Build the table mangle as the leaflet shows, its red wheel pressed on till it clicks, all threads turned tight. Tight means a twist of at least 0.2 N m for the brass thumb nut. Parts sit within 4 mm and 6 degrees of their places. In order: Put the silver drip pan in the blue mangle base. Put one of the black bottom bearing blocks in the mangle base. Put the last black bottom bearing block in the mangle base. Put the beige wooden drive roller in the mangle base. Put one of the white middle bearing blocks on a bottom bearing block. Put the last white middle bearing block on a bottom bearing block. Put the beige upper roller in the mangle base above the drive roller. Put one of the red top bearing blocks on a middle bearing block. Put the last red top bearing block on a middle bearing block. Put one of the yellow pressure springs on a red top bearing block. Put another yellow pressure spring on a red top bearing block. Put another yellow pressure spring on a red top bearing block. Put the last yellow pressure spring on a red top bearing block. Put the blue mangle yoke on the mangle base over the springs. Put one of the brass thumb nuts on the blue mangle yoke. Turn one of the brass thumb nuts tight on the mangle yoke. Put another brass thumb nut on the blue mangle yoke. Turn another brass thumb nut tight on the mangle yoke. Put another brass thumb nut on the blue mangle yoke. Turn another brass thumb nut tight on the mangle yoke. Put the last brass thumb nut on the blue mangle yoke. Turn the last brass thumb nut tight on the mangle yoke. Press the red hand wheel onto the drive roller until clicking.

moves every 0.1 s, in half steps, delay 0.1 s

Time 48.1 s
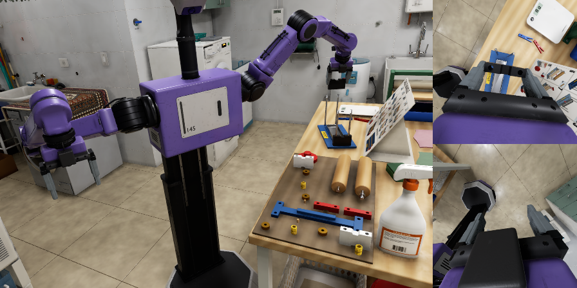C525 R400602415500600500415500448094e351588469 L640602626504592539599500490079e577526551

L500522521
L501516507
L499508502
hold
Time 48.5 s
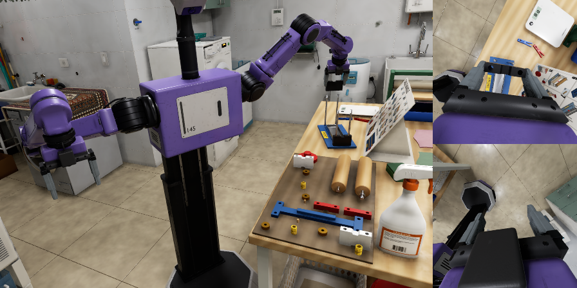C525 R400602415500600500415500448094e351588469 L640605632505591540599500488079e580529554

hold
hold
hold
L501506510
L503514520502500501500
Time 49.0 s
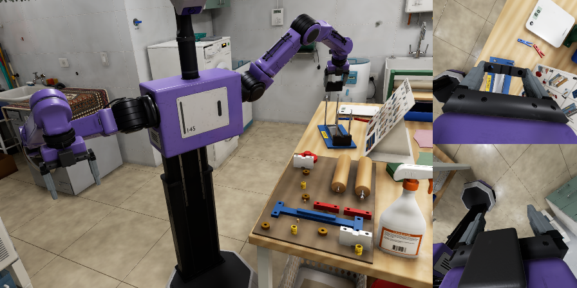C525 R400602415500600500415500448094e351588469 L640606632505592540599500488079e580529554

L502520524
L503524520
L502524513
L500522504
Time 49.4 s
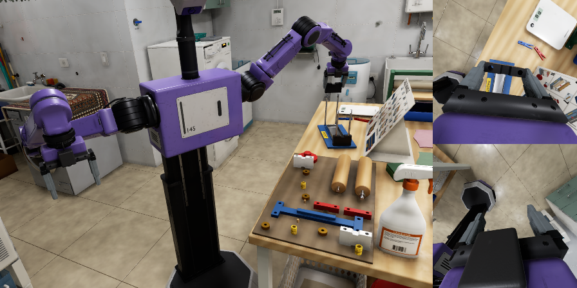C525 R400602415500600500415500448094e351588469 L641609635505591540599500488079e582531556

L500522500
L498522499
L500522500
L500522500
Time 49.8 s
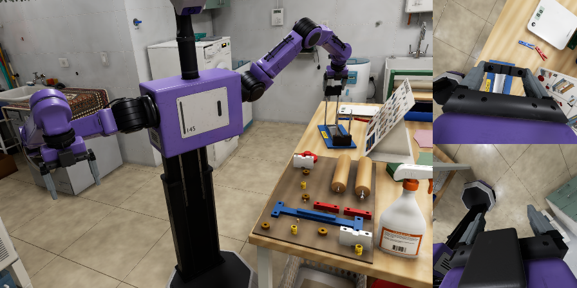C525 R400602415500600500415500448094e351588469 L640613635505591541599500488079e583532557

L500522500
L500520500
L500514500
hold
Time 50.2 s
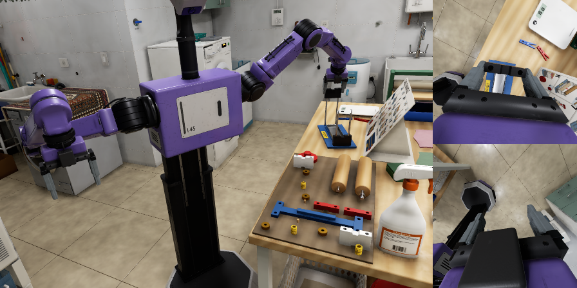C525 R400602415500600500415500448094e351588469 L641616635505591541599500488079e584534557

hold
hold
hold
L500514500
L500534500
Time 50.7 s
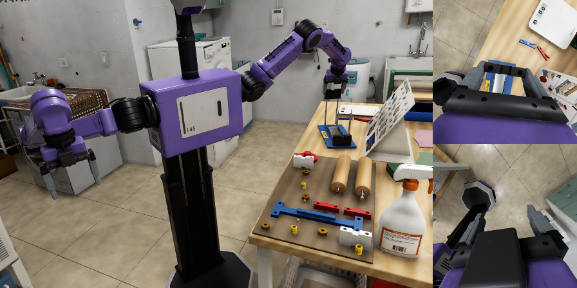C525 R400602415500600500415500448094e351588469 L641617635505591541599500488079e584534558

L500560500
L500582500
L500602500
L500616500
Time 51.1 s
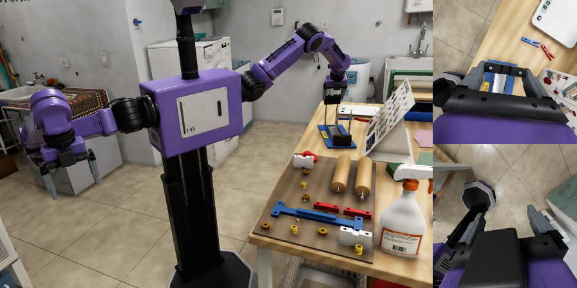C525 R400602415500600500415500448094e351588469 L641626635505591541599500488079e586537559

L500624500
L498622499
L498606499
L498582499
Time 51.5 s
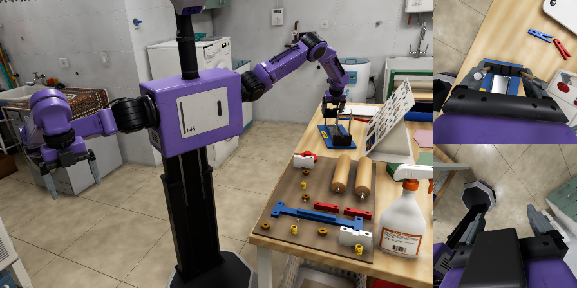C525 R400602415500600500415500448094e351588469 L641646635504591541599501488079e590546562

L500554500
L500534500
L500518500
L498510499500500500510
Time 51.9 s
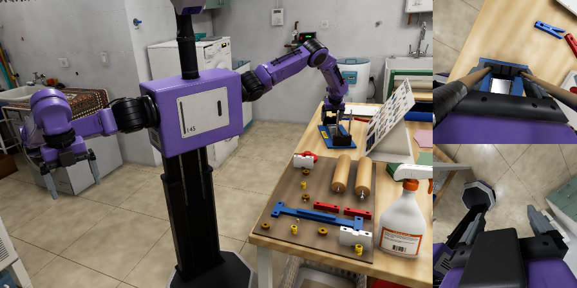C525 R400602415500600500415500448094e351588469 L641655635505591541599500488079e592553565

L500504500
hold
hold
hold
hold
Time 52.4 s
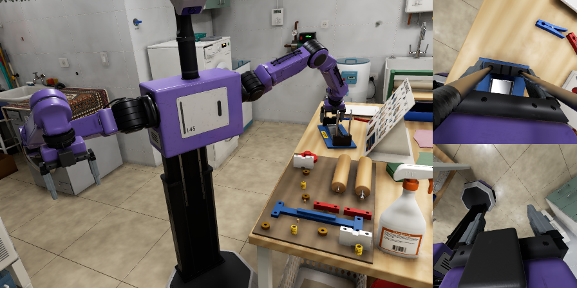C525 R400602415500600500415500448094e351588469 L641656635505591541599500488089e593554565

L500480500
L500458500e494476485
L500426500e488458480
L498402499e481444476
L498376499e474432476
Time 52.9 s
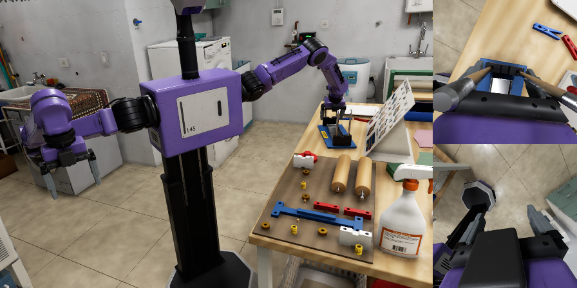C525 R400602415500600500415500448094e351588469 L641651635505591541599500488089e592551563

L499362497e468428475
L497356489497502501500e462426474
L497360473495504502475e457426469
L492382436492506502500
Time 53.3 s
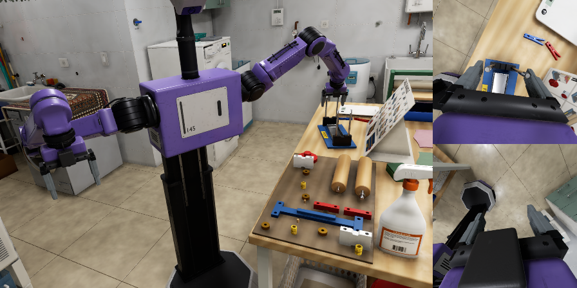C525 R400602415500600500415500448094e351588469 L641631635505591541599500487089e587540559

L490410398489508503500
L489436368486510504500
L487456351486510504500
L485470345486510504500
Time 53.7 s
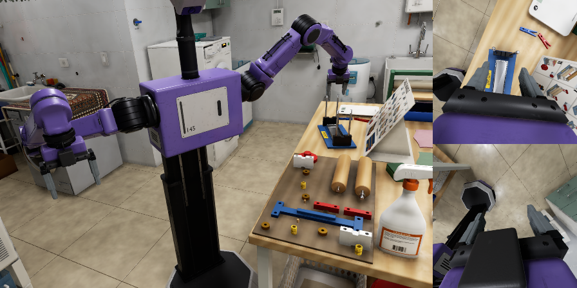C525 R400602415500600500415500448094e351588469 L640614622506593536599500484064e580528551

L486480344486510504500e451462427
L485488343485512506500e451468432
L485492343485512506500e454474435
L484496340485512506500e454478442
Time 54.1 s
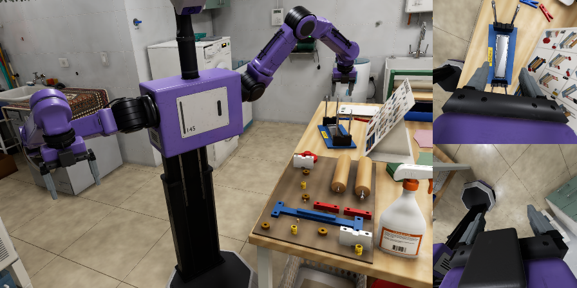C525 R400602415500600500415500448094e351588469 L638610598507595529598499478064e572521539

L485500343485510506500e457482446
L484504340485510506500e459486450
L485506343485510506500e462490454
L484508340485512506500e464494457
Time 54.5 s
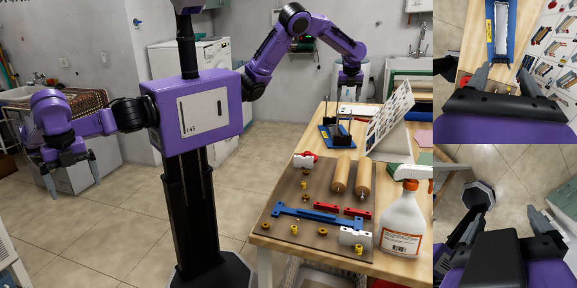C525 R400602415500600500415500448094e351588469 L636609573506597521596500472064e565518530

L485512343485512506500e470498460
L484516340485512506500e473500462
L483520342484510507500e481504464
L483524342484510507500e485508466
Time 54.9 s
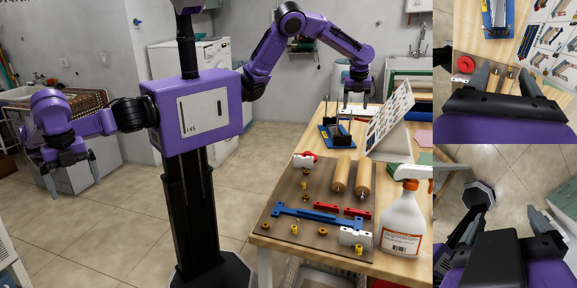C525 R400602415500600500415500448094e351588469 L634610549505599514594500466064e559517523

L485530343484512507500e493512467
L485538345485512506500e500518468
L484550352485512506500e508522465
L486574373488508505500
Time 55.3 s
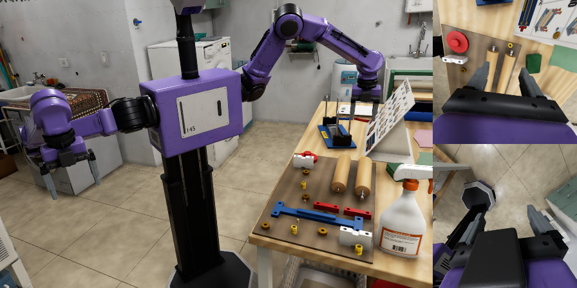C525 R400602415500600500415500448094e351588469 L632614524503600506592500461064e557519517

L490594398491508504500
L494606437494504503500
L496604466
L498586487
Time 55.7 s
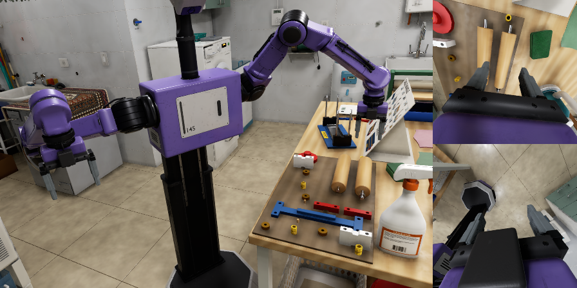C525 R400602414500600500415500448094e351588469 L630627507500600502590500457064e561524512

L497564496
L498540499
L498522499e508512493
L500512500e503508495
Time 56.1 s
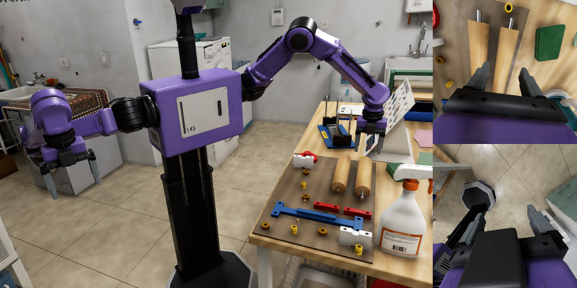C525 R400602415500600500415500448094e351588469 L630639505500600500590500457064e567529510

Le500504496
hold
hold
L494508490
L486516476
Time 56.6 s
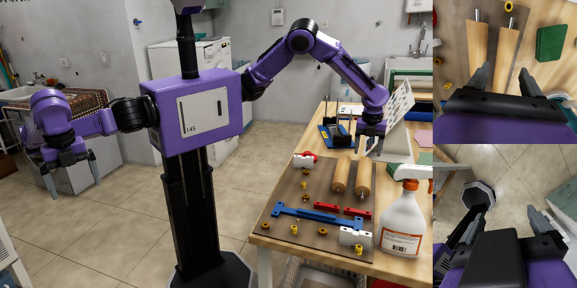C525 R400602415500600500415500448094e351588469 L630640505500600500590500457064e567530510

L478536458
L474556449
L479578459
L487590474e525552475
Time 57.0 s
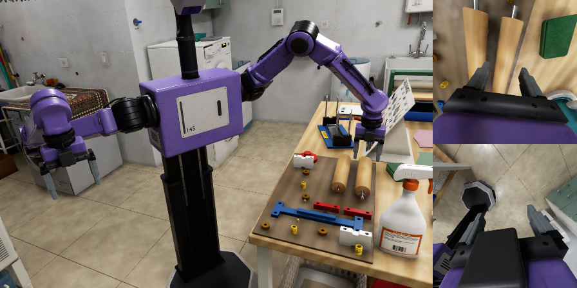C525 R400602415500600500415500448094e351588469 L627645500500600500590500457064e567532507

L495584488e529550484
L499568497e525542489
L500546500e519528495
L500528500e511518497
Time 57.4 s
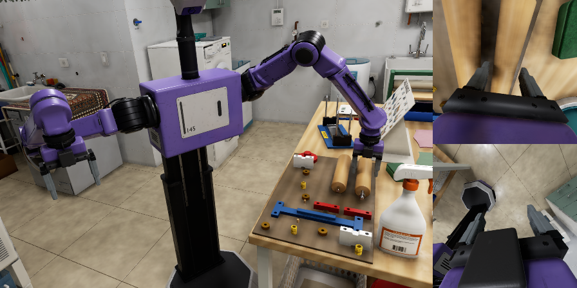C525 R400602415500600500415500448094e351588469 L626658497500600501590500457064e571540503

L498514499e507508499
Le503504499
hold
L500500500499500502475
